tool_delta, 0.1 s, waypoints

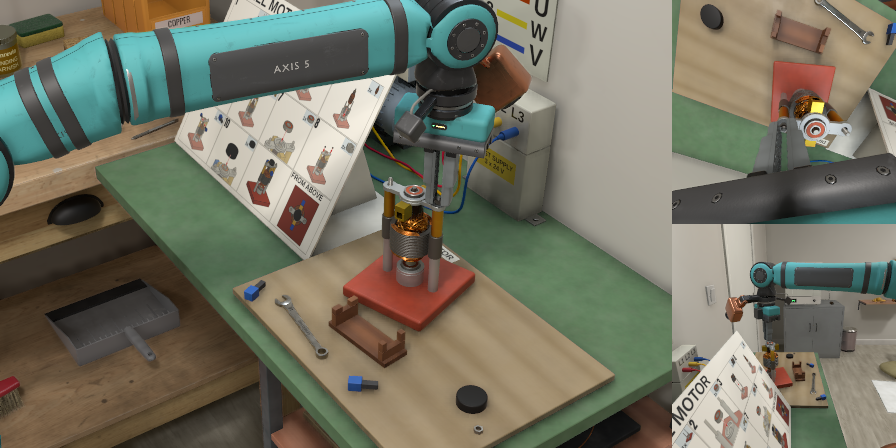R 127 670 1046, 0 100 0, -94 0 34, 9. Camera 853, 0 56 83, 100 0 0

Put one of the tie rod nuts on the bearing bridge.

R500500502500500545491
